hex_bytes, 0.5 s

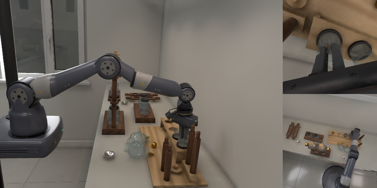R 221 460 900, 9 99 8, -70 0 72, 11. Base. Camera 1399, 2 28 96, 100 -5 0

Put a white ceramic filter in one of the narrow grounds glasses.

81280587E800800800FF5800800800
